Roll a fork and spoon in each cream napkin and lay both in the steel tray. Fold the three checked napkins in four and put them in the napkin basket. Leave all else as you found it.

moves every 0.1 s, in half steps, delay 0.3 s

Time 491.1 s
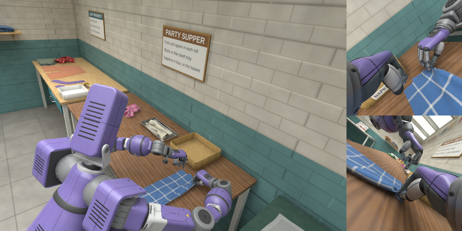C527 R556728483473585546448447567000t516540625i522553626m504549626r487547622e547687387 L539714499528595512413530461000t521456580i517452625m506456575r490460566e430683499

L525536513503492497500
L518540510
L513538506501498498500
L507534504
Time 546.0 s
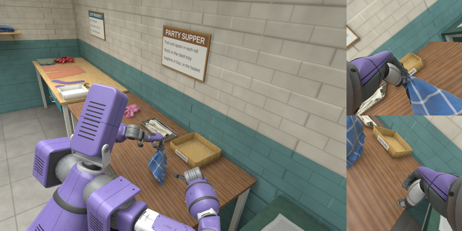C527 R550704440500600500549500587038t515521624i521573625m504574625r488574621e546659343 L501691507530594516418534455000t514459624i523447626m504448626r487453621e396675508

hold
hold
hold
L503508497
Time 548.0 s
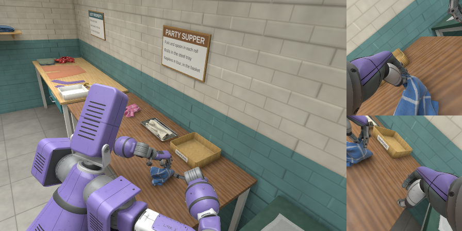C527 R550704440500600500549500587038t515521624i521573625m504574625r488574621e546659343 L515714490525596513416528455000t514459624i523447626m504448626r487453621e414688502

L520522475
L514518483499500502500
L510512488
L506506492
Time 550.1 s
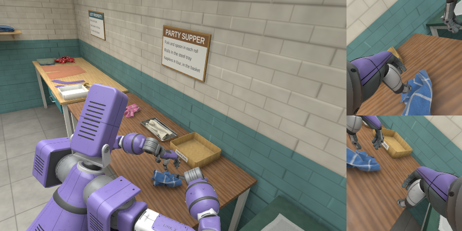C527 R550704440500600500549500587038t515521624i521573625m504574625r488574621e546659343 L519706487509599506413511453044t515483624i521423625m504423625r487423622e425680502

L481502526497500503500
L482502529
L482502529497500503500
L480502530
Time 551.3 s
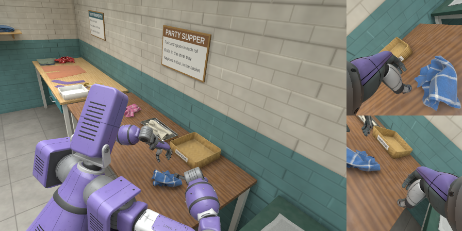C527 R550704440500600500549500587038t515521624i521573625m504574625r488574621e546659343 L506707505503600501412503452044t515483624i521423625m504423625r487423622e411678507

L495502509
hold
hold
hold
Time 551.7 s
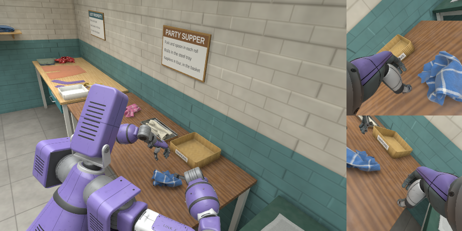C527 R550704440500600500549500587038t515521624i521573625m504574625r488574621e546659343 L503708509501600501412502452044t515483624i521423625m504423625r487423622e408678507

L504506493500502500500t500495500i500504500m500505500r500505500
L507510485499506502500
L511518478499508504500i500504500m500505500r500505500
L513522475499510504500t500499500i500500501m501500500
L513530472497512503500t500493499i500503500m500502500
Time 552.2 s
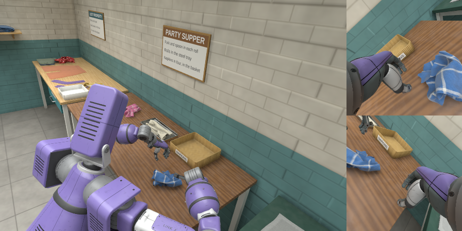C527 R550704440500600500549500587038t515521624i521573625m504574625r488574621e546659343 L504709507501600501411501454038t515479624i521426625m504427625r487427622e409679507

L513532475497512503500t500500501i500501500m500501500
L511534478497512503500t500493499i500505499m500504499
L510534482499512502500t500502500i500501500m500501500
L506538487499508502500
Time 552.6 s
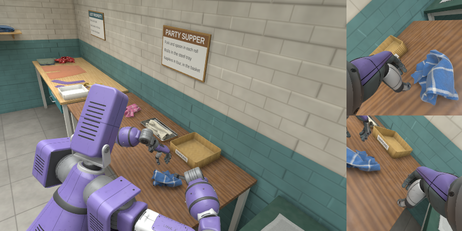C527 R550704440500600500549500587038t515521624i521573625m504574625r488574621e546659343 L506715502498600499408498461031t515475624i521429625m504429625r487429622e412681505

L505540491m500499501
L504538495e498510496
L503534497e498508496
L500526500
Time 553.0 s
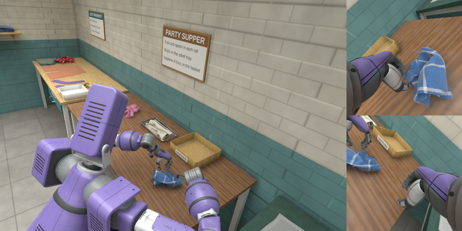C527 R550704440500600500549500587038t515521624i521573625m504574625r488574621e546659343 L508722499497600499406496467031t515476624i521430625m504430625r487429622e413685504

L500520497
hold
L500502500
hold
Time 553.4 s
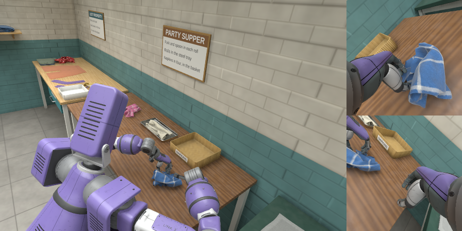C527 R550704440500600500549500587038t515521624i521573625m504574625r488574621e546659343 L508728498497600499406496466032t515477624i521430625m504430626r487429622e413687503

hold
L502500501t500496500i500505500m500506499r500505500
hold
L503498500t500496500i500505500m500505500r500505500
L503498500t500497500i500505500m500504500r500505500
L503498503t500497500i500505500m500504500r500505500
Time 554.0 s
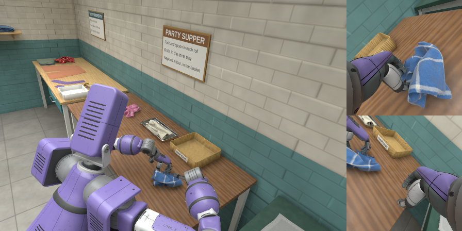C527 R550704440500600500549500587038t515521624i521573625m504574625r488574621e546659343 L508729499497600499406496466027t515475624i521433625m504433625r487432622e413687503

L503500503t500497500i500505500m500505500r500505500
Lt500497500i500505500m500505500r500505500
L503498500t500496500i500505500m500505500r500505500
L503498500t500496500i500505500m500505500r500505500
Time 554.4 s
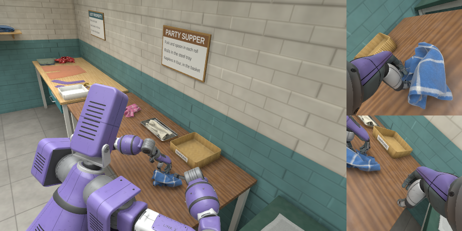C527 R550704440500600500549500587038t515521624i521573625m504574625r488574621e546659343 L509728499497600499406496466017t515471624i521439625m504439625r487438622e413687503

Lt500496500i500505500m500505500r500506500
L502500501t500496500i500506500m500505500r500506500
Lt500496500i500506499m500505500r500506500
Lt500496500i500506498m500505500r500506500
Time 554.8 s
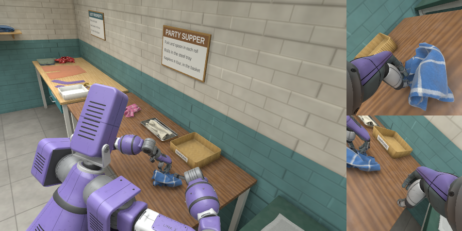C527 R550704440500600500549500587038t515521624i521573625m504574625r488574621e546659343 L509728499497600499406496466006t515467624i521445626m504445625r487444622e414687503

Lt500496500m500504500
Lt500494500i500503499
Lt500493499
Lt500492499m500502499
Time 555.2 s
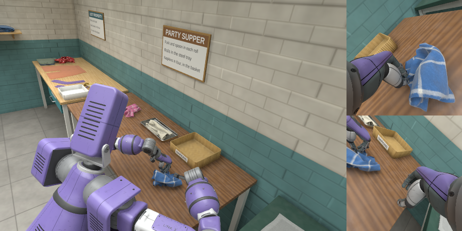C527 R550704440500600500549500587038t515521624i521573625m504574625r488574621e546659343 L510728499497600499406496466000t515464625i521451625m504451626r487452622e414687503

Lt501492497i499503499m500503498
Lt502484494i498508497m501506497
L499494502t503477491i498513495m501508496
L499488502501500498500t503476490i499513494
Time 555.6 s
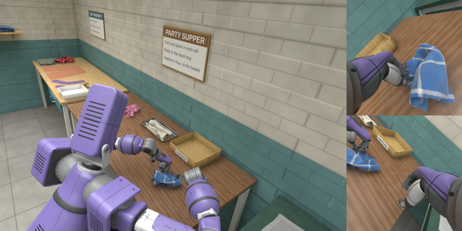C527 R550704440500600500549500587038t515521624i521573625m504574625r488574621e546659343 L510728499497600499406496466000t515462625i522450626m504452626r487453622e414687503

L497482503503500497500
L497478503503500497500
L495474503501500496500
L495470503502500494500
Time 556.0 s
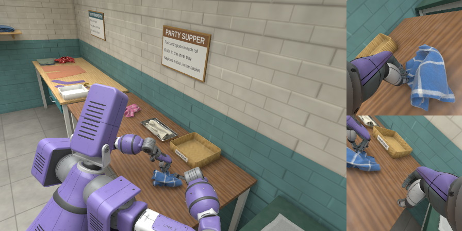C527 R550704440500600500549500587038t515521624i521573625m504574625r488574621e546659343 L509726499497600499406497466000t514458624i523452625m504453626r487453622e413686503

L496468505502500494500
L496470505501502496500
L497474503501502496500
L497478503501500496500
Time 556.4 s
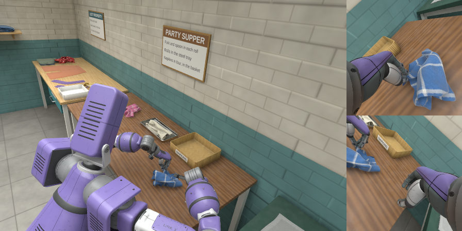C527 R550704440500600500549500587038t515521624i521573625m504574625r488574621e546659343 L508721500501600501406501466000t515457624i524453624m503452626r487453622e411684504

L497482503
L499488502501500498500i496510496
L499494502
hold
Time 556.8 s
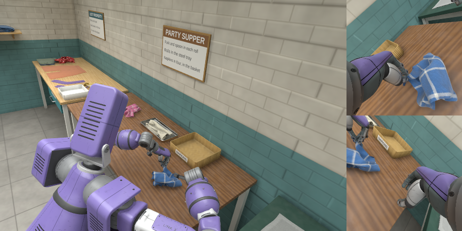C527 R550704440500600500549500587038t515521624i521573625m504574625r488574621e546659343 L508716501504600502406504467000t515457624i524453624m503451627r487453622e410683505

L500500500
hold
hold
hold
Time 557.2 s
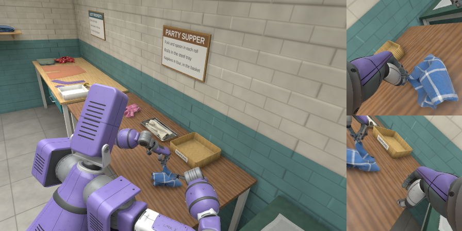C527 R550704440500600500549500587038t515521624i521573625m504574625r488574621e546659343 L508714501504600502406505467000t513458624i523453625m503451627r487453622e410682505

hold
hold
hold
hold
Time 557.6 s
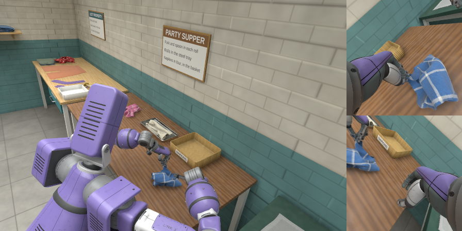C527 R550704440500600500549500587038t515521624i521573625m504574625r488574621e546659343 L508714501504600502406505467000t513457624i523453624m503450627r487454622e410682505

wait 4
R497498500t500494500i500506500m500505500r500506500 L498486499500498497500
R497496500503500503500m500506500 L497468497501498496500
R494494501506500502500 L497450497502498494500
R494492501507500504500 L497438495504498493500e498472509
R493490502510500503500 L495428493503496490500e497466510
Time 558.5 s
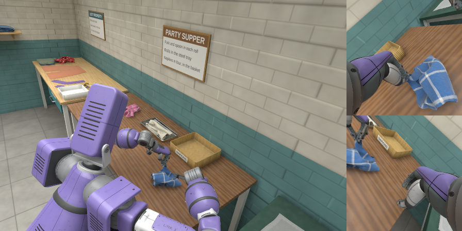C527 R550704440499600501549499587046t515516624i521578626m504578625r488578621e546659343 L508711501506600502406507466000t513457623i523453624m503450627r487454622e409682506

R492490504512500504500 L495422493503496490500
R490492502512500504500 L497420495503496490500
R490492502511500506500 L495420496504496493500
R490492502511500506500 L495420496504496493500
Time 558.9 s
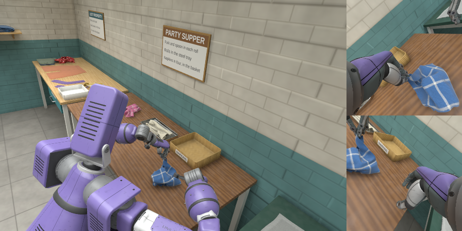C527 R548702441497600508549494587050t515515624i521579625m504579625r488579621e545659340 L507697500513599505408514464000t513457624i523453624m503451627r487454622e409676508

R490490502512500504500 L495424496503496490500
R491490505512502504500 L497420497503496490500
R491490505512500504500 L497422497503496490500
R489492504512500504500 L497422497505496491500e503458503
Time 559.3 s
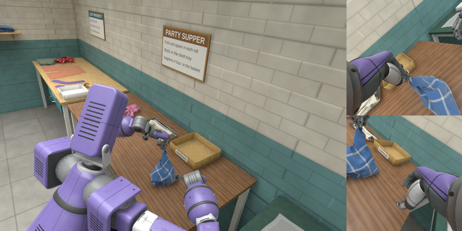C527 R546700442493598516550489586050t515515624i521579625m504579625r488579621e544659338 L506680499519598508410521462000t513457624i523453624m503451627r487454622e410669509

R489492504510498503500 L497422497505498491500
R488492505510498503500 L497420497505498491500
R489492507512498504500 L497422497505498491500
R489492507512498504500 L496422499505496491500
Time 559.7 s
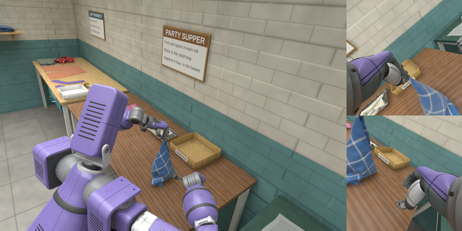C527 R544698443491597524550484585050t515515624i521579625m504580625r488579621e542658335 L506663499525596512413528460000t513457624i523453624m503451627r487454622e411661509

R486490507512498504500 L496422499503496490500
R486490507512498504500 L496420499503496490500
R486492507512498504500 L494420501505496491500
R486492507512498504500 L496422502506496489500e504454493
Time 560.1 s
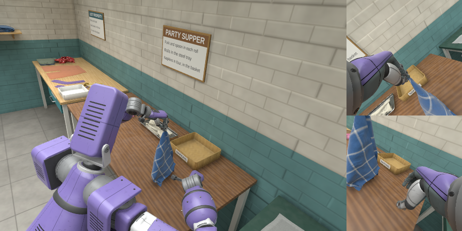C527 R541696445487594532549478584050t515515624i521579625m504580625r488579621e541658334 L505647498532594515416535459000t513457624i523453624m503451627r487454622e413653508

R485490509512498504500 L496420502506496489500
R484490510512498504500 L496420502505498491500
R487492510512500504500 L494424501505498491500
R487492510509500505500 L496430502505496491500
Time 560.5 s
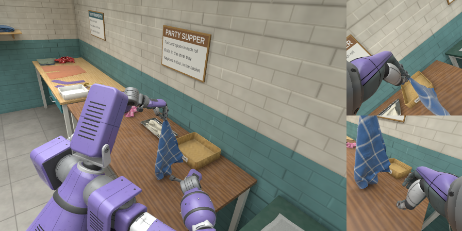C527 R538694447484590540549472583050t515515624i521579625m504580625r488579621e540658332 L505630499538591520420542459000t513457624i523453624m503451627r487453622e414644507

R488494508507498504500 L496440502504496493500
R491494508507498504500 L499452502502498494500
R495496503506500502500 L499468502502500494500
R497498503 L500484500
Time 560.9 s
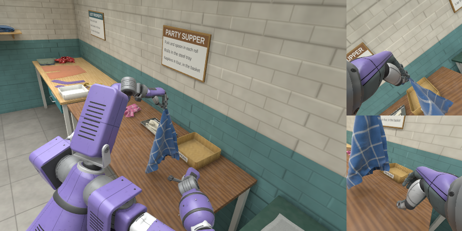C527 R535692449481587546549468581050t515515624i521579625m504580625r488579621e540659332 L504615499542588523423548458000t513457624i523453624m503451627r487453622e416636504

R499500502
L500500500
hold
hold
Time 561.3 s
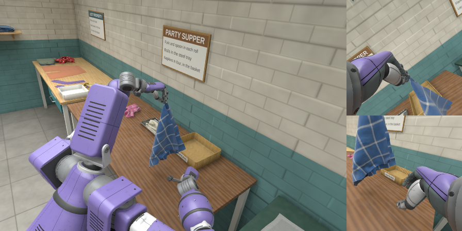C527 R534692450480585548549467580050t515515624i521579625m504580625r488579621e540659332 L504611499545586524424550459000t513457624i523453624m503451627r487453622e416634504

hold
hold
hold
hold
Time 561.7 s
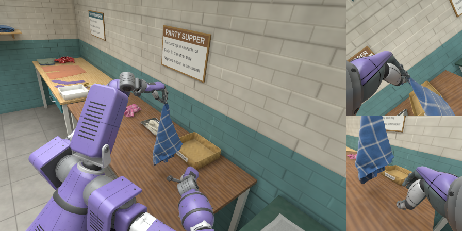C527 R534692450480586548549467580050t515515624i521579625m504580625r488579621e540659332 L504611499545586524424551459000t513457624i523453624m503451627r487454622e416634504

hold
hold
hold
hold
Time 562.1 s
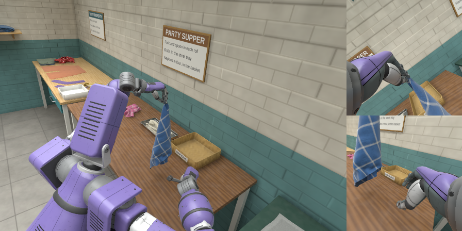C527 R534692450480586548549467580050t515515624i521579625m504580625r488579621e540659332 L504611499545586524424551459000t513457624i523453624m503451627r487453622e416634504

hold
hold
hold
hold
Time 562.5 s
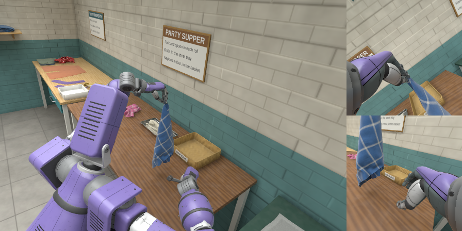C527 R534692450480586548549467580050t515515624i521579625m504580625r488579621e540659332 L504611499545586524424551459000t513457624i523453624m503451627r487454622e416634504

hold
hold
hold
hold
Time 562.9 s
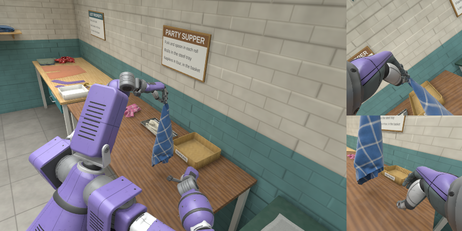C527 R534692450480586548549467580050t515515624i521579625m504580625r488579621e540659332 L504611499545586524424551459000t513457624i523453624m503451627r487454622e416634504

hold
hold
hold
hold
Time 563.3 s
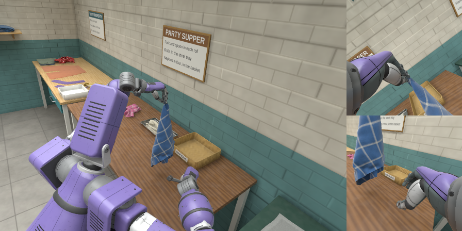C527 R534692450480586548549467580050t515515624i521579625m504580625r488579621e540659332 L504611499545586524424551459000t513457624i523453624m503451627r487454622e416634504

hold
hold
hold
hold
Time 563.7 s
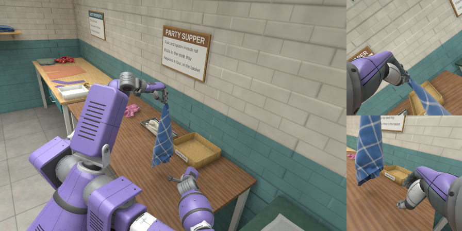C527 R534692450480586548549467580050t515515624i521579625m504580625r488579621e540659332 L504611499545586524424551459000t513457624i523453624m503451627r487454622e416634504

hold
hold
hold
hold
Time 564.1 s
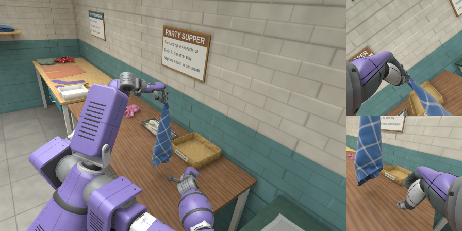C527 R534692450480586548549467580050t515515624i521579625m504580625r488579621e540659332 L504611499545586524424551459000t513457624i523453624m503451627r487453622e416634504

hold
hold
hold
hold
